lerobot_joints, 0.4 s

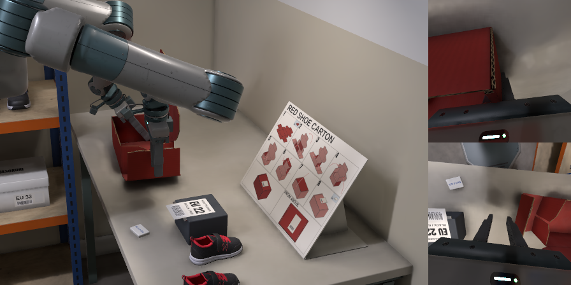R joints 67 33 -101 116 58 -72 109, 470 -96 111, 6 10 -99, 34 93 12, 40. L joints 77 -18 136 90 149 61 47, 656 289 22, 55 -20 -81, 35 94 0, 9. Torso joints 890. Base. Camera -313 -1428 898, 54 73 -42, 81 -58 3
{"right_j1.pos": 67.0, "right_j2.pos": 32.8, "right_j3.pos": -101.2, "right_j4.pos": 116.0, "right_j5.pos": 58.1, "right_j6.pos": -72.5, "right_j7.pos": 109.3, "right_grip.pos": 31, "left_j1.pos": 77.0, "left_j2.pos": -17.9, "left_j3.pos": 135.7, "left_j4.pos": 90.2, "left_j5.pos": 149.2, "left_j6.pos": 60.5, "left_j7.pos": 47.4, "left_grip.pos": 7, "t1.pos": 890.0, "forward.pos": 0.0, "left.pos": 0.0, "turn_left.pos": 0.0}

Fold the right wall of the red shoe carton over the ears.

{"right_j1.pos": 62.6, "right_j2.pos": 27.6, "right_j3.pos": -102.1, "right_j4.pos": 112.7, "right_j5.pos": 45.2, "right_j6.pos": -70.2, "right_j7.pos": 114.7, "right_grip.pos": 31, "left_j1.pos": 74.8, "left_j2.pos": -17.0, "left_j3.pos": 136.3, "left_j4.pos": 87.8, "left_j5.pos": 152.2, "left_j6.pos": 61.2, "left_j7.pos": 45.9, "left_grip.pos": 6, "t1.pos": 889.9, "forward.pos": -0.1, "left.pos": 0.0, "turn_left.pos": 0.0}
